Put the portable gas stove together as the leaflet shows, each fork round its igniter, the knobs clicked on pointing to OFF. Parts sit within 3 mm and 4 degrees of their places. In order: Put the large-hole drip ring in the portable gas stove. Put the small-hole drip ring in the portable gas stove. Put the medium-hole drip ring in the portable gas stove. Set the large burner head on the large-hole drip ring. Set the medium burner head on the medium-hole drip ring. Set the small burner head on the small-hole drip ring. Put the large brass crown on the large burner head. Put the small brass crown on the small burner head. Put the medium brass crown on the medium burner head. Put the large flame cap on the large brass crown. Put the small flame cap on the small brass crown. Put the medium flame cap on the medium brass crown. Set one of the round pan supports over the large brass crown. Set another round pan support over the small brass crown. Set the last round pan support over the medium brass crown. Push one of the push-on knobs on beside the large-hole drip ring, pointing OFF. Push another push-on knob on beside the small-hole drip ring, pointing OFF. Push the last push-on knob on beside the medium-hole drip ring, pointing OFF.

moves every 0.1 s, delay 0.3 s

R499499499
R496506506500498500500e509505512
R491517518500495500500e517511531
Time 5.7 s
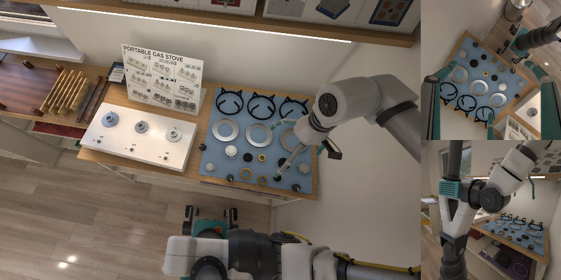C567 R564652307500600500400500507175t500404700i583548700m417548700e598571224 E503567

R486529531500491500500e524518552
R482538541500489500500e526525566
R481543545500488500500t500506500i495497500m505497500e525531572
R484546548501488500500t500512500i490494500m510494500e521536573
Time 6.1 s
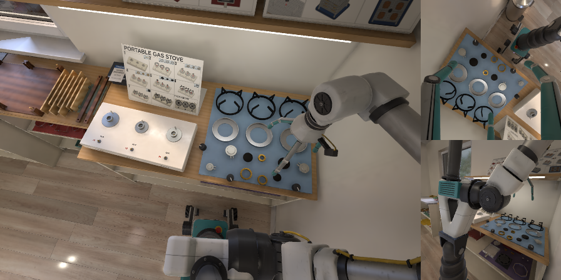C567 R563655310500600500400500505175t500404700i583548700m417548700e600572229 E503567

R484546548501487501500t500512500i490494500m510494500e516540572
R502498496501500500500t500501500i499499500m501499500 B500500500
Rt500504501i494497501m506497501
Rt500505501i494497501m506497501
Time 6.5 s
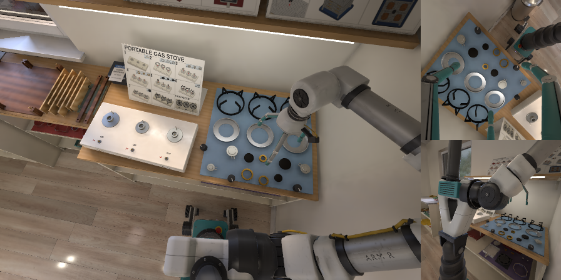C567 R560666320501600498400501494160t500414700i575543700m425543700e609579246 E503567

hold
Rt500503500i497498500m503498500
Rt500502500i498499500m502499500
Rt500502500i498499500m502499500e493495500
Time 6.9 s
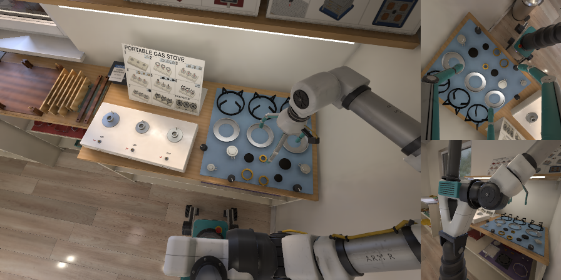C567 R560666320501600499400501494146t500420701i568540701m432540701e609579246 E503567

Rt500502500i498499500m502499500e490492499
Rt500502500i498499500m502499500e488491498
Ri498499500m502499500
hold
hold
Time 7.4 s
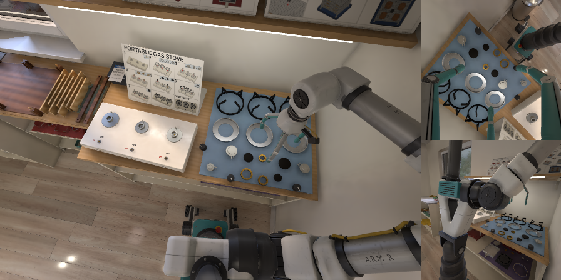C567 R560666321501600499400501494139t500423701i565538701m435538701e606578246 E503567

hold
Rt500495499i506503499m494503499 B500501501
B501507504
Ri505503499m495503499 B502518510
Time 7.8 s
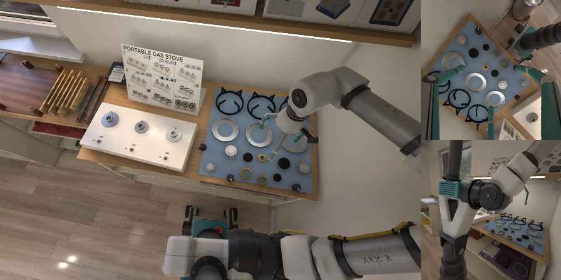C567 R559666321501600499400501494136t500424701i564537701m436537701e602576246 E503567

B504531517
B505542524
B506551529
B506557533
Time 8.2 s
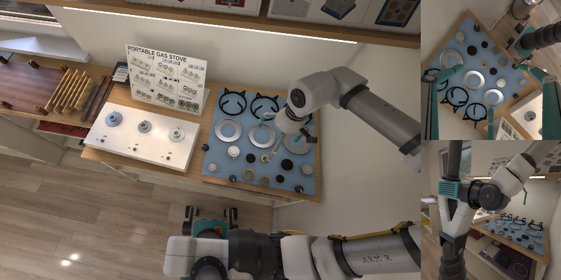C567 R556666321500600499400500494148t500419700i570540700m430540700e600575245 E503567

B506562536
B506564538
B507564538
B507563537
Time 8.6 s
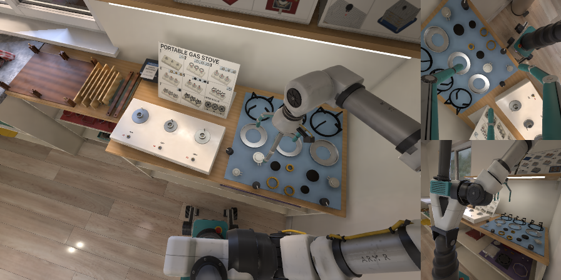C567 R555666321501600499400501494148t500419700i570540700m430540700e602574244 E503567

B506560535
B505554531
B505545526
B504536521
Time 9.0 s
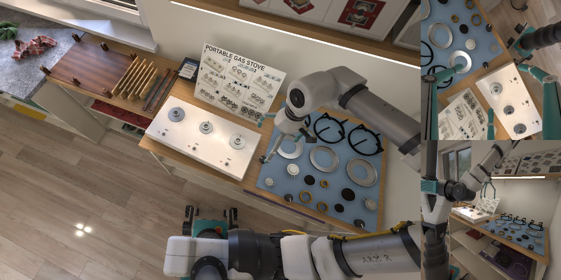C567 R558666321501600499400501494148t500419700i570540700m430540700e605575243 E503567

B503525515
B502513508
hold
hold
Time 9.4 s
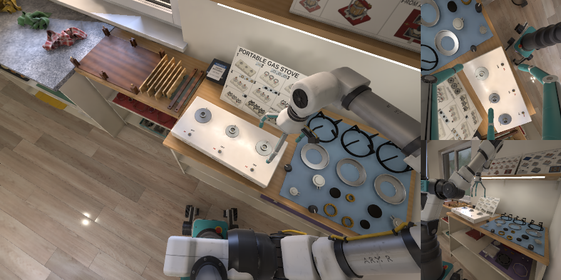C567 R560666320501600499400501494148t500419700i570540700m430540700e606576245 E503567

hold
hold
hold
hold
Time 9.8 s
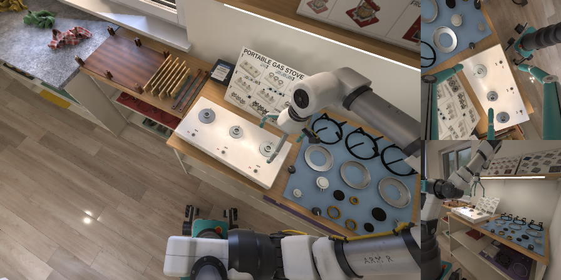C567 R560666321501600499400501494148t500419700i570540700m430540700e604576245 E503567

hold
hold
hold
hold
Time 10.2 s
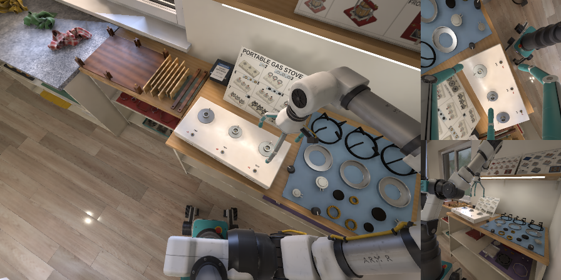C567 R558666321501600499400501494148t500419700i570540700m430540700e602576246 E503567

E492499
E469495
E435490
E403484
E383481
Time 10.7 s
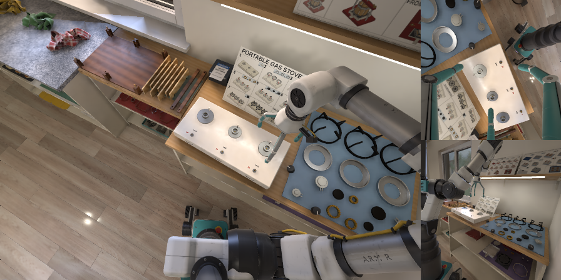C567 R557666322501600499400501492148t500419700i570540700m430540700e602576247 E502567

E380480
E394483
E425488
hold
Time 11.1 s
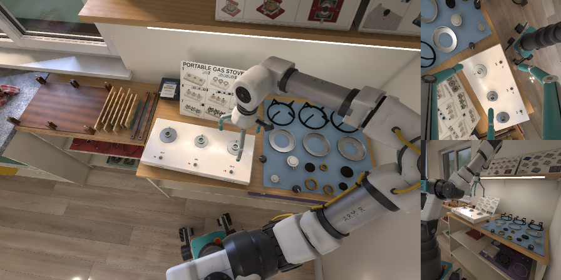C563 R520667337501600499411501454148t500419700i570540700m430540700e591576286 E479563

hold
hold
hold
hold
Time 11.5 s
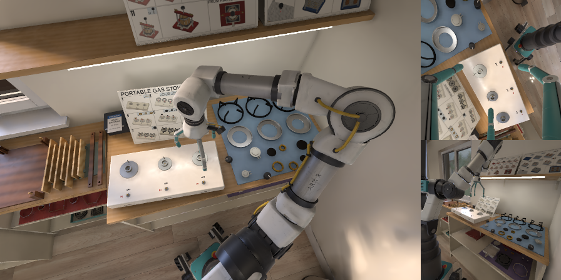C560 R488667337501600500430501428148t500419700i570540700m430540700e571577311 E461560

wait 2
R513507507e518518515
R526515517500499501500e535536527
R539524527e547549532
R546528532500499501500e547549525
R547529533500498500500
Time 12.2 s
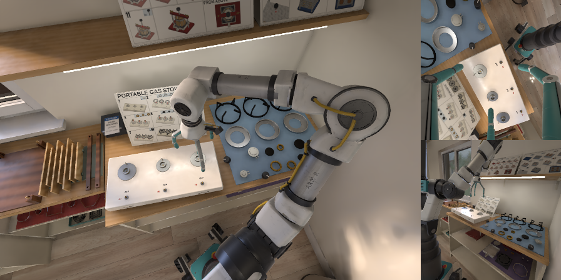C560 R488668338501600500431501428148t500419700i570540700m430540700e572578313 E461560

R547529532
R547529532501498499500
R547529532
R547529532501499499500
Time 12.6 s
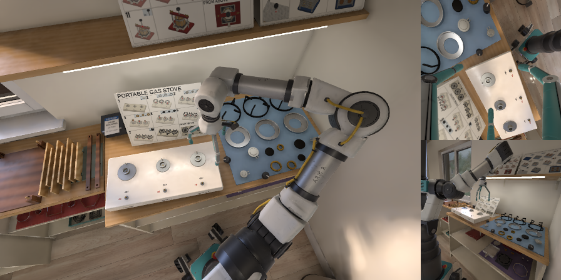C560 R502677348499600499432499427148t500419700i570540700m430540700e587594321 E461560

R548529532501499499500
R548530533501498499500e531549501
R548530533e528548499
R547530533500498499500e524542497
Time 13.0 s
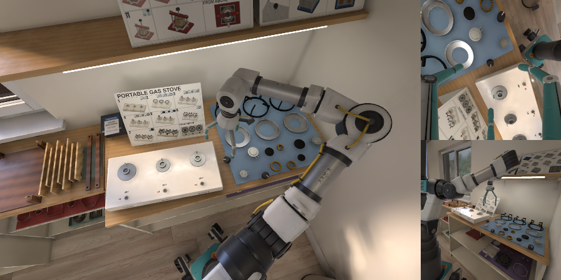C560 R518687359499600499433499425148t500419700i570540700m430540700e599607322 E461560

R547529533e519530494
R547528532501498499500
R548529532
R548529533501498499500
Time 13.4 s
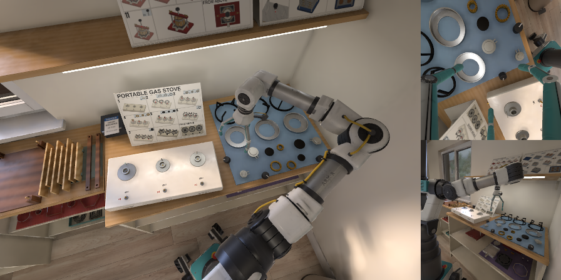C560 R535698371499600499435499424148t500419700i570540700m430540700e609623321 E461560

R548529533
R548529533
R548528533501499499500
R547528532
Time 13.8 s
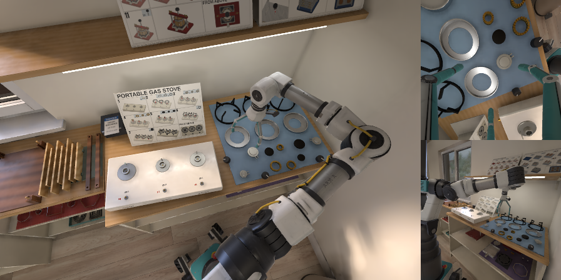C560 R551708383499600499436499423148t500419700i570540700m430540700e613628319 E461560

R545527531501498499500
R538523526
R530517520
R521511513
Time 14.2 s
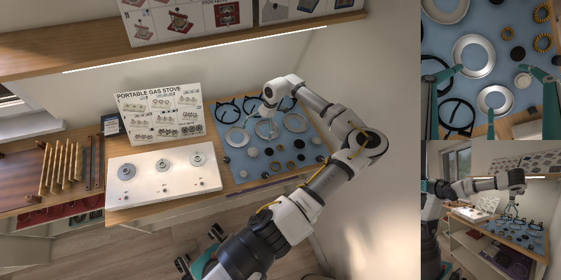C560 R567719394500600499438499422148t500419700i570540700m430540700e614631319 E461560

R514507509
R508504505
hold
R501499499
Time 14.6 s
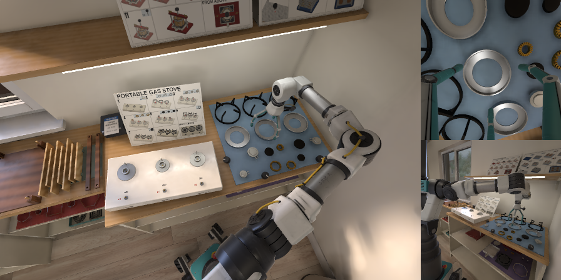C560 R579726402500600499439499421148t500419700i570540700m430540700e613635321 E461560

hold
hold
hold
hold
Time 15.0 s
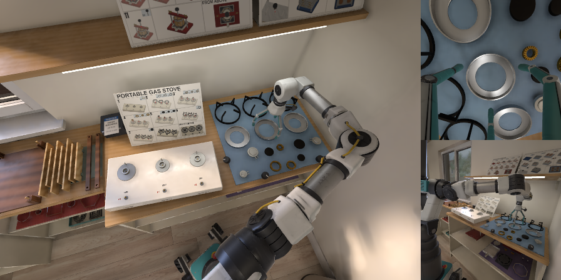C560 R581727404500600500439500421148t500419700i570540700m430540700e613636321 E461560

R499497497
hold
R499497497
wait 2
R501508499
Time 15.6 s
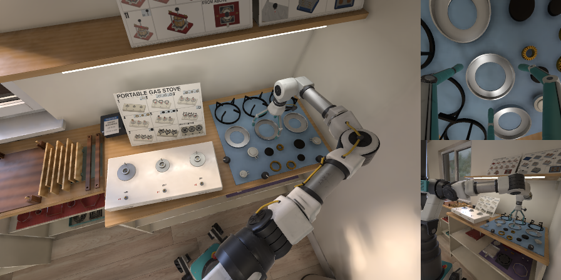C560 R581727403500600500439500421148t500419700i570540700m430540700e613636321 E461560

R502518500
R502524500
R501522500
R500513499
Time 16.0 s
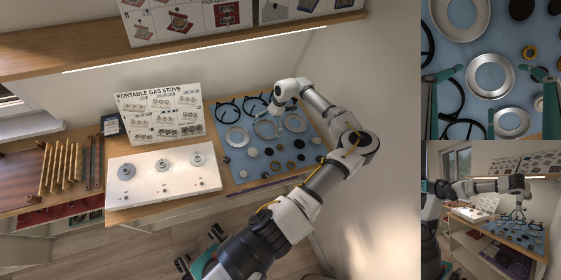C560 R581728404500600500439500421148t500419700i570540700m430540700e613636321 E461560

R499505498
hold
Rt500502500i498499500m502499500
Rt500508500i493496500m507496500
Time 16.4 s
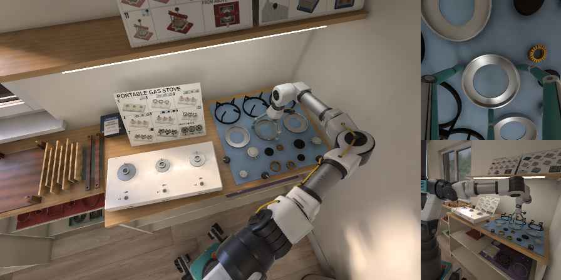C560 R581735404500600500439500421148t500419700i570540700m430540700e613639322 E461560

Rt500501500i498499500m502499500
Rt500507501i491495502m509495502
Rt500515501i481489502m519489502
Rt500525501i470482501m530482501
